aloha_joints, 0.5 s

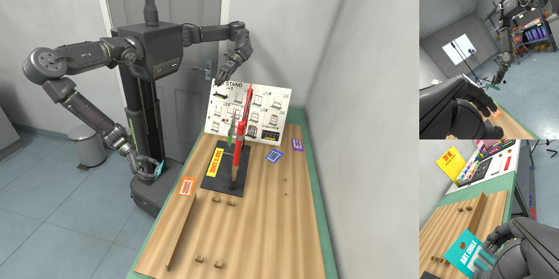R joints -19 100 -39 118 138 37 55, 419 -422 130, 75 54 -38, 39 -83 -41, 32, tips 13 16 105, 19 61 105, 5 61 105, -8 36 47, -18 35 43. L joints 98 51 -100 113 137 -45 -44, 408 41 315, -19 -30 -94, -4 95 -30, 21, tips 12 -23 105, 20 -57 106, 5 -57 105, -8 -34 55, -18 -33 50. Torso joints 810. Base. Camera 872 -798 706, -41 68 -60, 84 54 4
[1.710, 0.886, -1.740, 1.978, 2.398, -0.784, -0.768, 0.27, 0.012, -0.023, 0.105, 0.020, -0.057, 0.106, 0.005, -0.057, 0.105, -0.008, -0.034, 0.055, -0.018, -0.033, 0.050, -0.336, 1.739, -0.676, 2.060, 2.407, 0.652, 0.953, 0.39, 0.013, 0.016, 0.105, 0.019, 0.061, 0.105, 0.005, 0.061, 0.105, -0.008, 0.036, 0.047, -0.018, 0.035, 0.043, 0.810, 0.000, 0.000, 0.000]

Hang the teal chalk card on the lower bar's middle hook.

[1.708, 0.885, -1.740, 1.975, 2.400, -0.785, -0.770, 0.26, 0.012, -0.022, 0.105, 0.020, -0.057, 0.106, 0.005, -0.056, 0.105, -0.008, -0.034, 0.055, -0.018, -0.033, 0.049, -0.200, 1.015, -0.659, 2.085, 2.223, 1.029, 0.353, 0.21, 0.016, 0.042, 0.097, 0.018, 0.047, 0.101, 0.004, 0.049, 0.101, -0.008, 0.035, 0.047, -0.018, 0.035, 0.043, 0.810, 0.000, 0.000, 0.000]
